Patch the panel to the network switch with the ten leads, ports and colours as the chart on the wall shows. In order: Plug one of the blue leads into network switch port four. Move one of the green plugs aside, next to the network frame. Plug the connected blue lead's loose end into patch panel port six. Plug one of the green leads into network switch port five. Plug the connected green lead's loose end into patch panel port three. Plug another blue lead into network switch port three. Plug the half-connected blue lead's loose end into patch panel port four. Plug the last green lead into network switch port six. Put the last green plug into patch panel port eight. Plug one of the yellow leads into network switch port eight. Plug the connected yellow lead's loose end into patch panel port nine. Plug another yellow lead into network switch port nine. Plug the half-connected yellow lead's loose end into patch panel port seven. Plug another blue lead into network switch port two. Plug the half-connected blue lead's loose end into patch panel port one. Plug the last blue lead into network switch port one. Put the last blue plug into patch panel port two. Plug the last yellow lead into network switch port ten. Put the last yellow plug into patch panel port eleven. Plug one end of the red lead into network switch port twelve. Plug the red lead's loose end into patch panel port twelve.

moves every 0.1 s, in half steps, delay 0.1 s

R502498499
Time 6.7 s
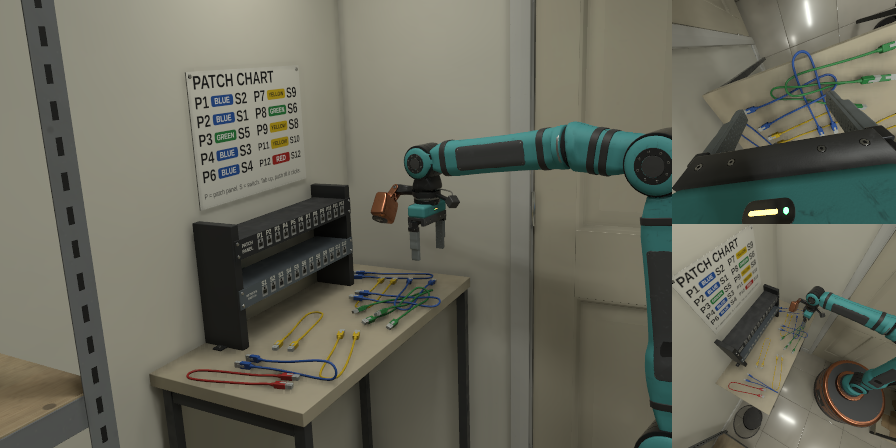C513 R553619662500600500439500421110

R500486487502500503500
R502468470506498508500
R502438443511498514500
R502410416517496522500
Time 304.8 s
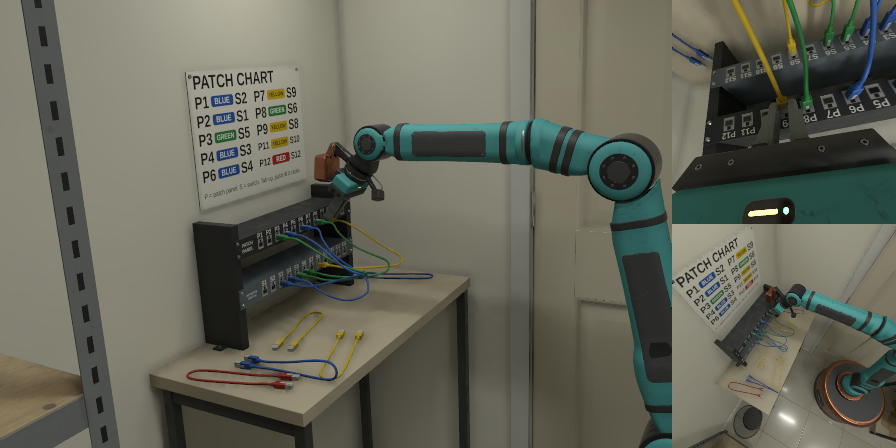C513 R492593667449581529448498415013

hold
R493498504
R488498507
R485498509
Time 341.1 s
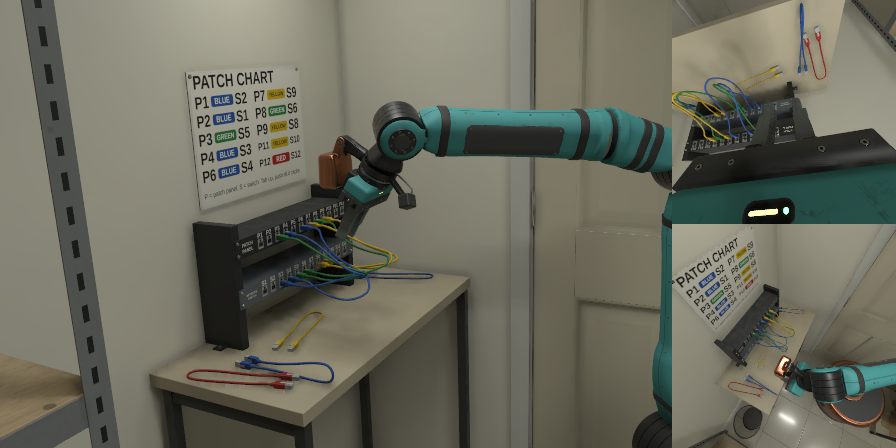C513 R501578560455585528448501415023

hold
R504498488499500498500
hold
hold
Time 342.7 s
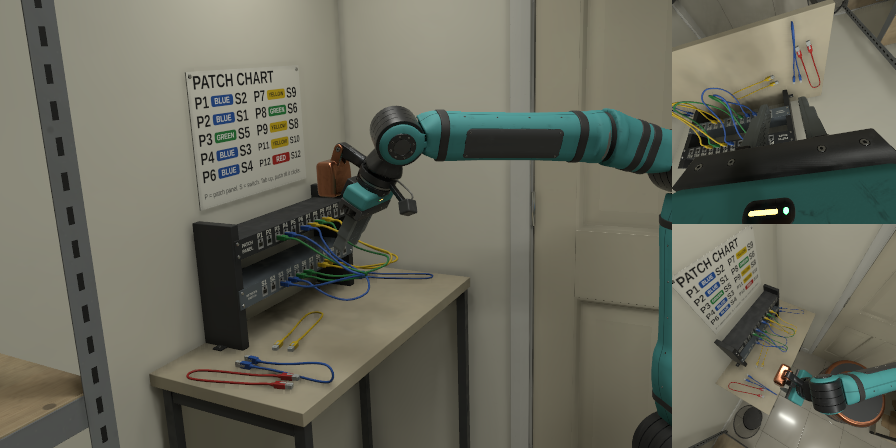C513 R499585556459588525447500415040

R436652488484504475500
R434662489483504473500
R441664490484504475500
R454658491487504480500
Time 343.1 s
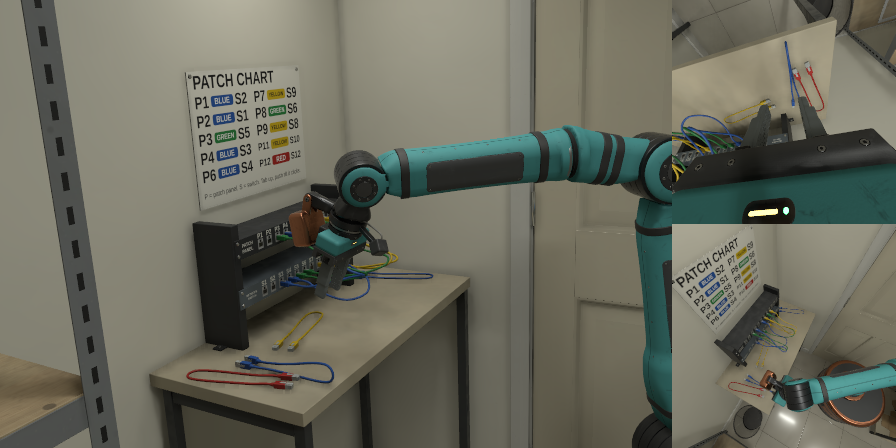C513 R489610555473595518445500416040

R472634494
R489604498
R497564499
R502530499497500499500
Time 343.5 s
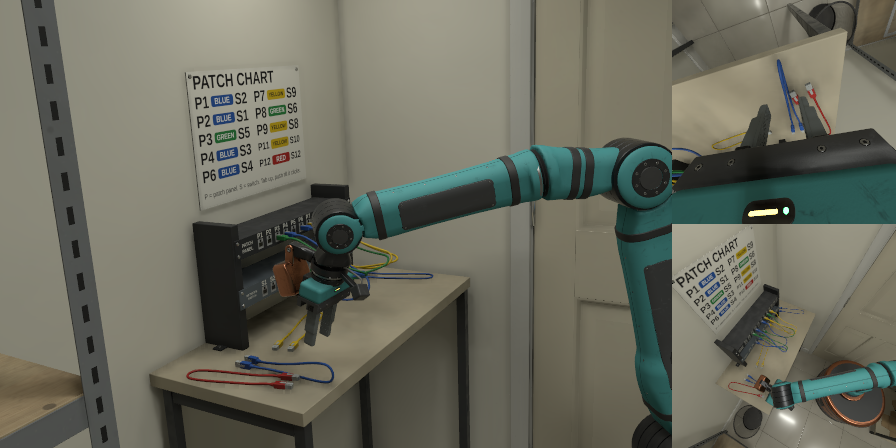C513 R485629554478596515444501417040

hold
R503500501
R503498501500500500500
hold
R503500501500500500486
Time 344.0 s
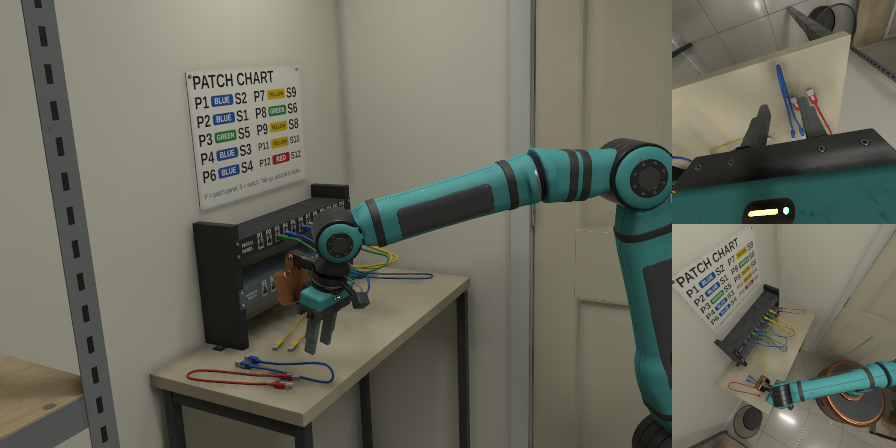C513 R485630554479597514444500417040

R503514501
R501534502500500500488
R501554502
R500566500
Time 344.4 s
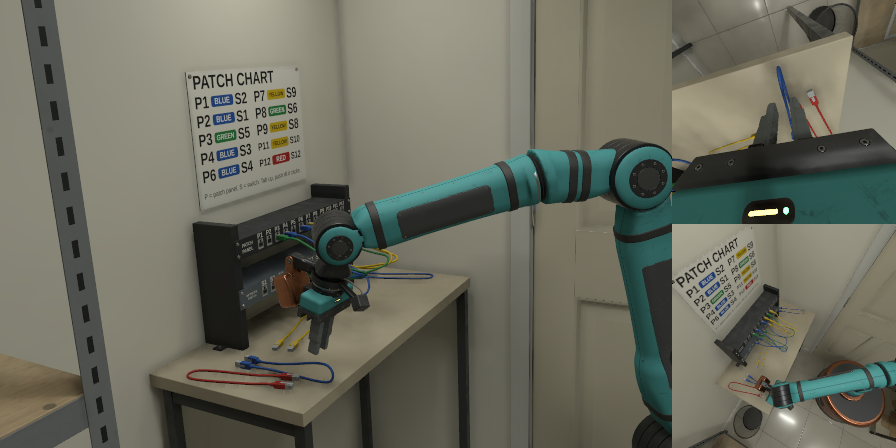C513 R485633554479597514444500417018

R503564501
R503556501
R503538501
hold
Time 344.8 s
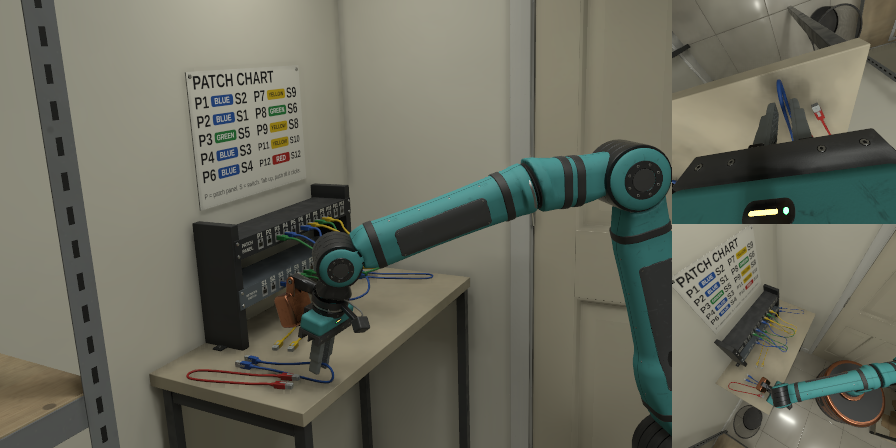C513 R485643554479597514445500417018

hold
hold
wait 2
R502502499
R502506499
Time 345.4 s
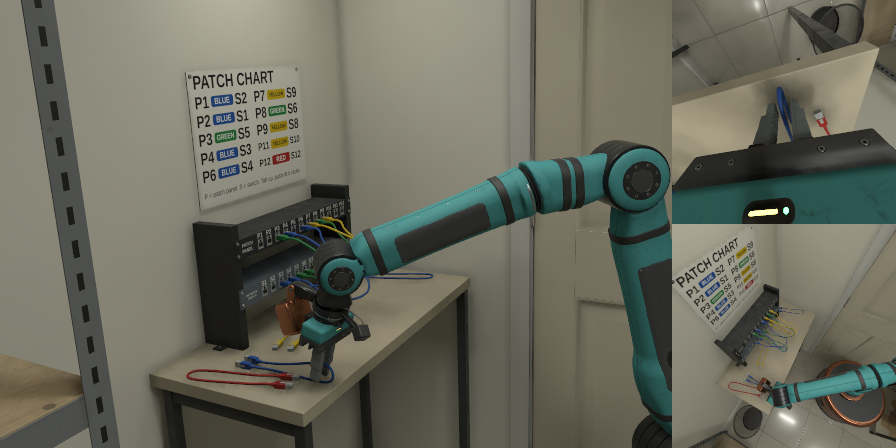C513 R485645554479597514444500417018

R503508501
R503508501
R503506501
hold
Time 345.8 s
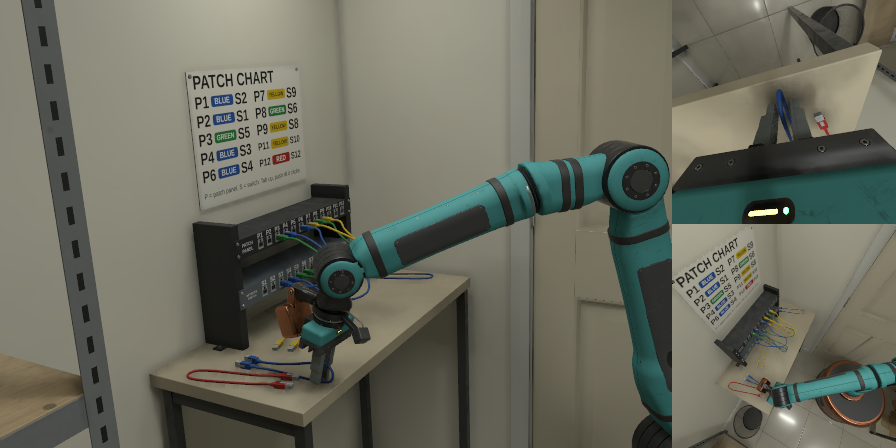C513 R485647554479597514444500417018

hold
hold
hold
R503496501501500502482
hold
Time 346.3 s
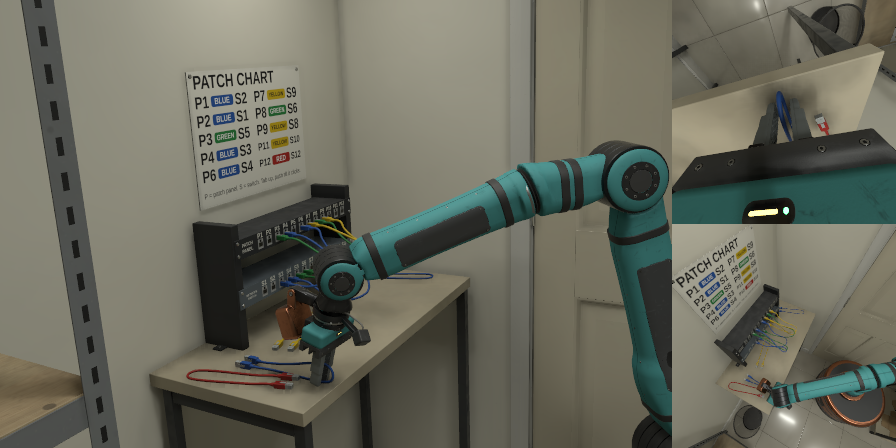C513 R485648554479597514444500417018

hold
R503498501500500500500
hold
hold
R505490504490500507500
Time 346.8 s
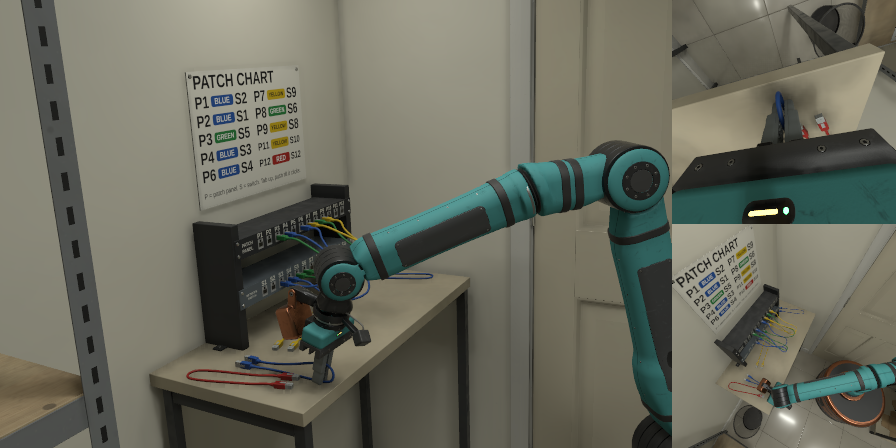C513 R485648554478597515444500417004

R507484507480500513500
R509480511468500521500
R509478513463500524500
R510480515460500527500
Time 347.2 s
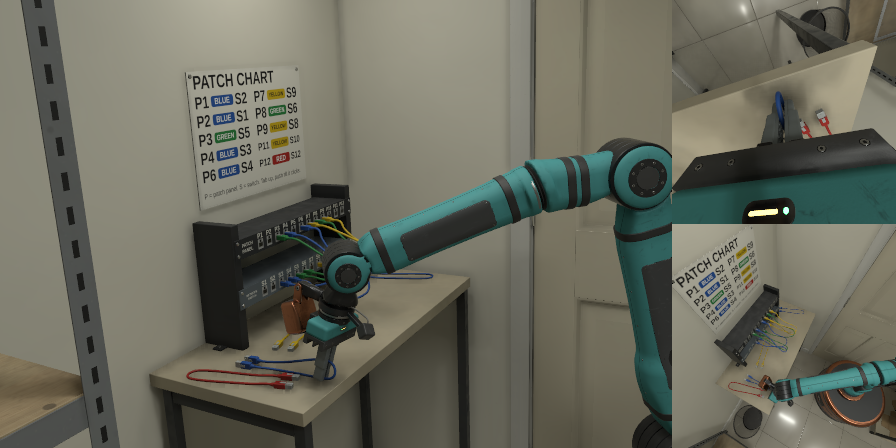C513 R485646555470595502445484418004

R510484515458500528500
R510488515458500528500
R509490518460502529500
R509494518460502529500
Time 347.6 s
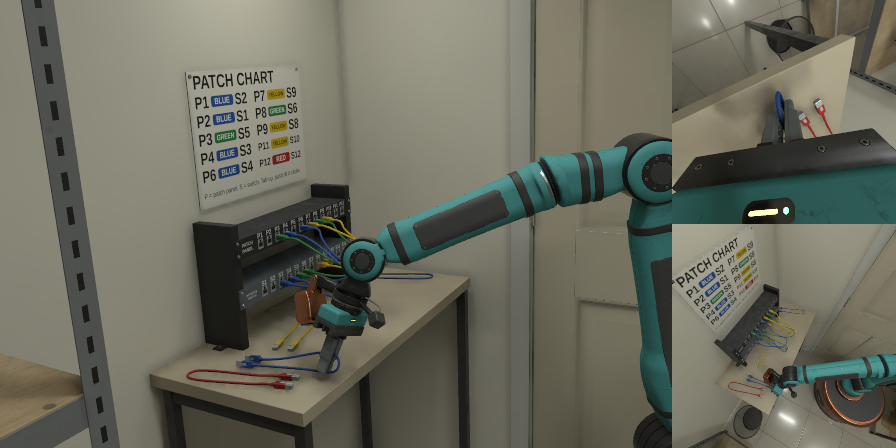C513 R487644557457588481449459424004

R509494518460502529500
R509496518458500528500
R510494518460500527500
R510494515462500526500
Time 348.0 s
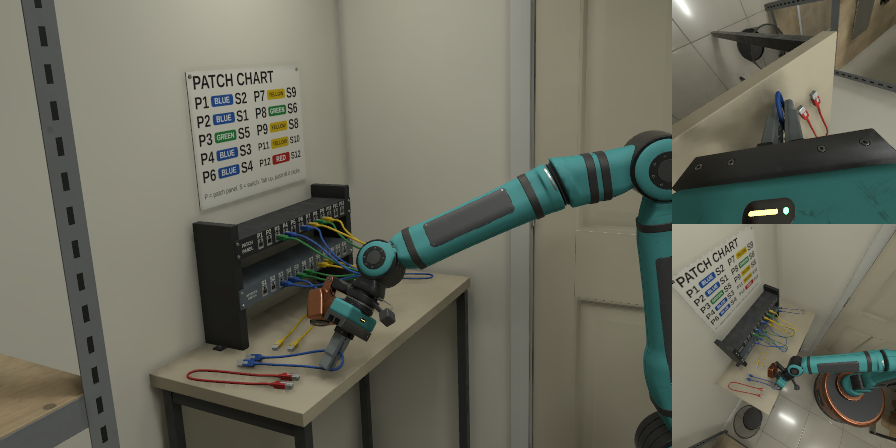C513 R488644560445575463457436436004

R509492513468502524500
R507494510478502517500
hold
hold
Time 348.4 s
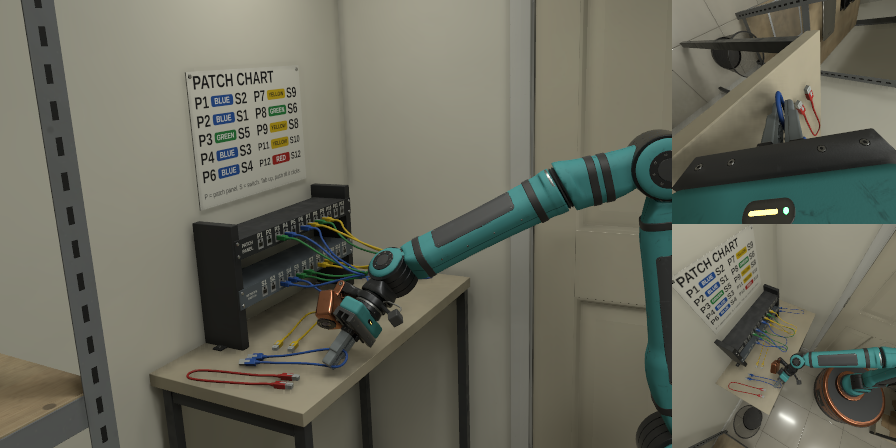C513 R489643561437563454464424446004

hold
hold
hold
R503498501500500500512
R504496502
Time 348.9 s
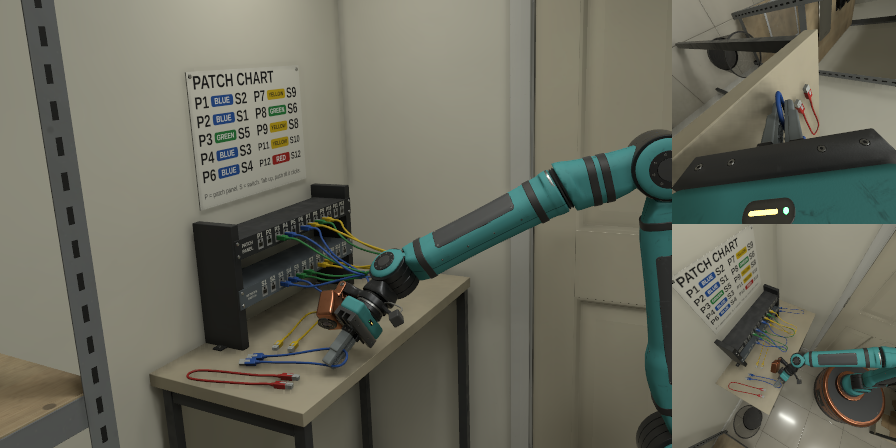C513 R489643562437562453464423447004

R518482512
R532468522
R545456530
R546454532
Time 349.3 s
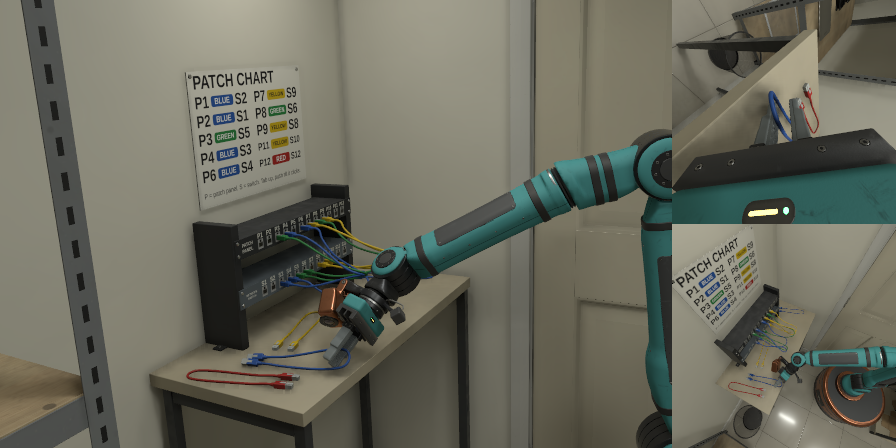C513 R491641563437562453464423447016

R534466525
R519480514
hold
hold
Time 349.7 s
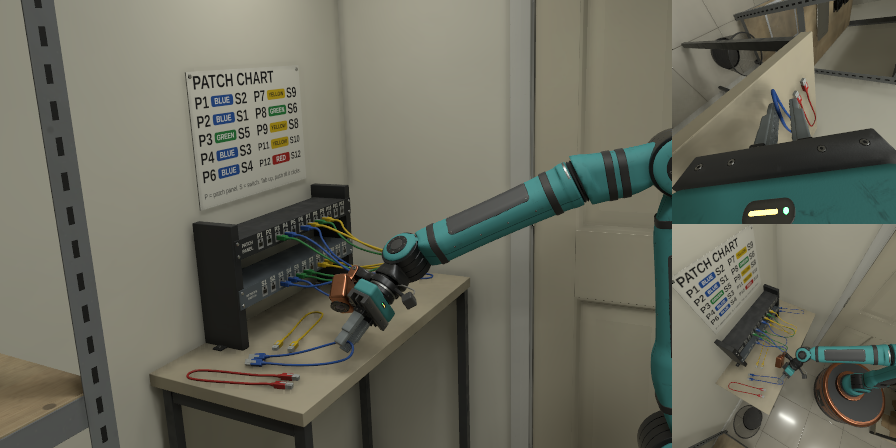C513 R496636567437562453464423447016

hold
R497480499509502496507
R490464500522504493500
R480438499538508489500
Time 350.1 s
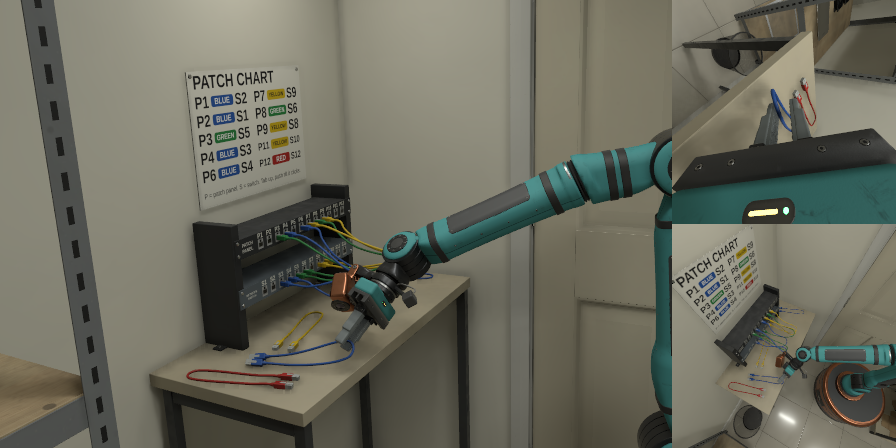C513 R496635567438564455463425445023

R470424498549510486500
R464416500559512485500
R460420500565512486500
R460430500568510487500
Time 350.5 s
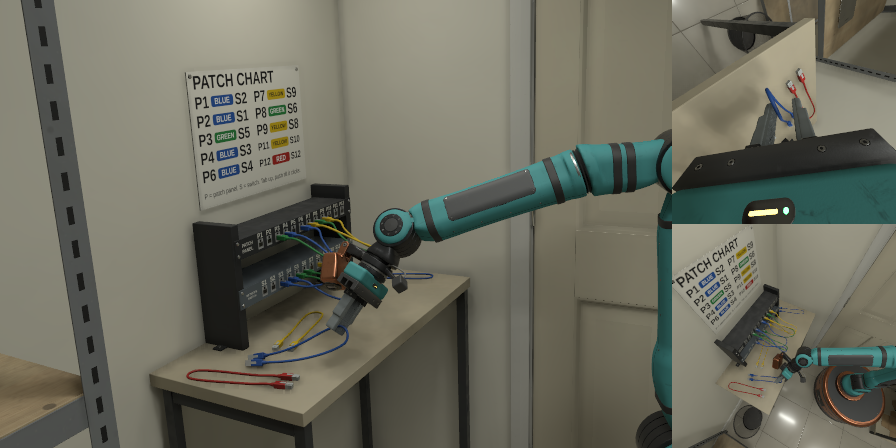C513 R491625567442578476455445430023

R458440501571508488500
R459450502572506490500
R462454503567504491500
R466462502557504493500
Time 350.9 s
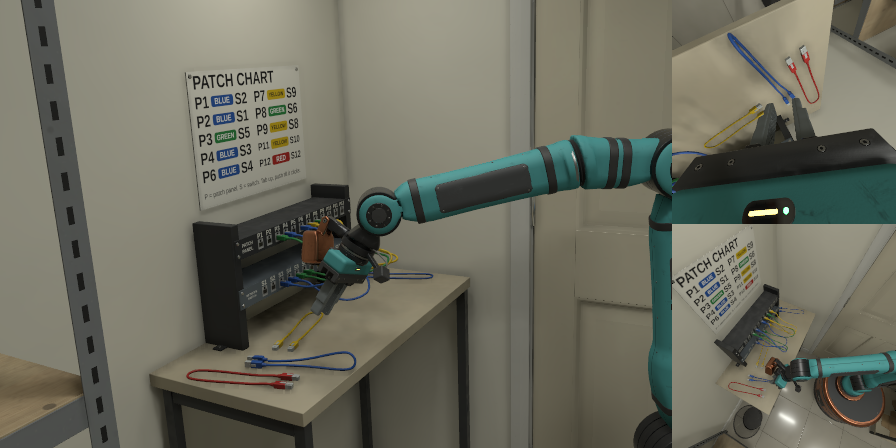C513 R485616567447584509449477417023

R475470501545502496500
R487480501529500498500
R494488501516500499500
hold
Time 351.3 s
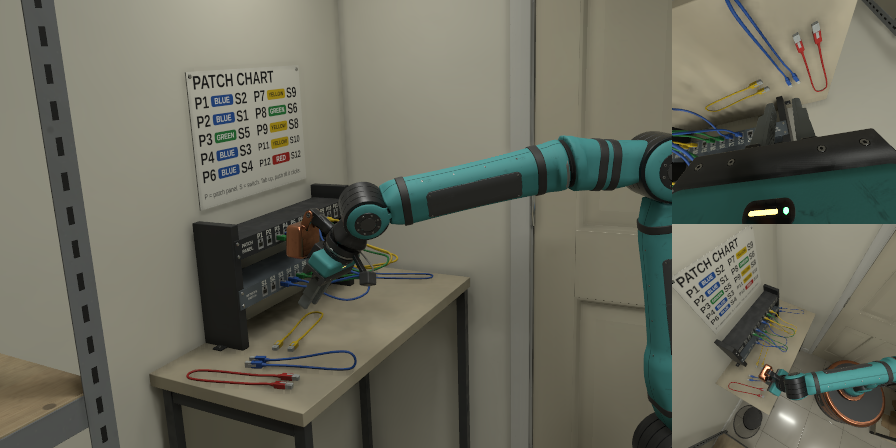C513 R480612567449581529448498415023

hold
hold
hold
R482510509497494495500
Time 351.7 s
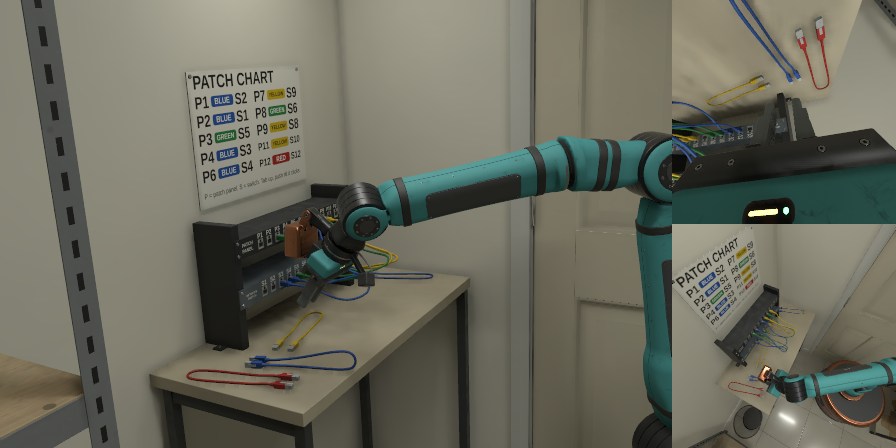C513 R480612567450581531448500415023

R457526522493488488500
R422548540488480477500
R397566553485474470500
R391584555485474469500
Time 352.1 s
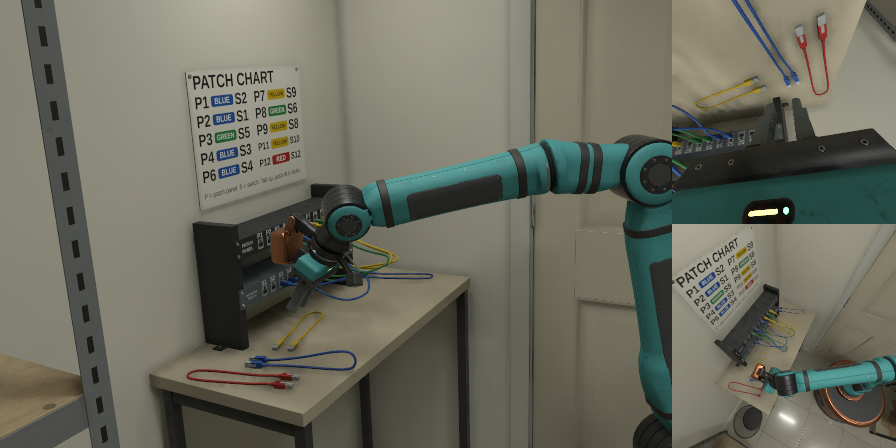C513 R470618572456587522455501410023

R403598548487476473500
R436596533492484482500
R468582517
R490552508499496496500
